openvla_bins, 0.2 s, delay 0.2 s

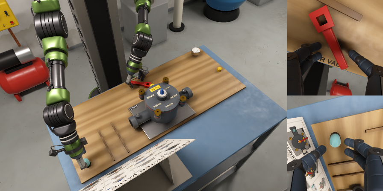R -241 247 855, 4 60 80, -42 -71 56, 36, tips 0 -27 145, 12 26 147, -12 26 146. L -40 -74 1163, 5 60 79, -65 62 -43, 55, tips 0 37 145, 12 -36 147, -12 -35 147. Base. Camera 903, -5 -61 -79

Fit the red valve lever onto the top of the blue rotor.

128 128 128 128 128 128 74 128 128 128 128 128 128 128 128 128 139 131 125 126 111 108 92 128 125 128 128 132 128 128 132 128 128 128 128
